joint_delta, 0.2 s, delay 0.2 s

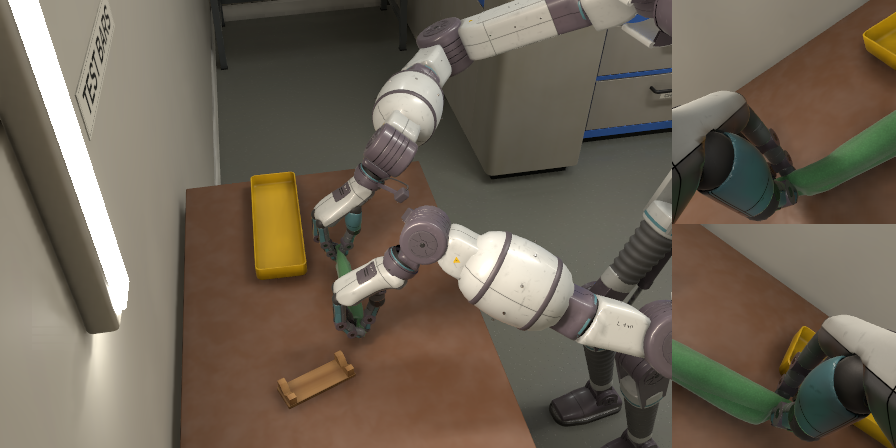R joints 71 41 -68 102 29 -75 67, 757 -145 873, 0 0 -100, 99 -13 0, 0, tips 22 50 154, 28 69 155, 5 62 154. L joints 54 20 -37 95 19 -79 30, 785 68 872, 0 0 -100, -99 13 0, 0, tips 22 -48 153, 30 -69 155, 6 -61 153. Torso joints 512. Base. Camera 1069 928 1897, -21 -73 -65, -95 31 -4

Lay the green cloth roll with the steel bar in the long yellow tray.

R518507502514520482497500t502526489i500482493m501492496 L512500507515510473498500t502475490i499518493m500506497 B500500500
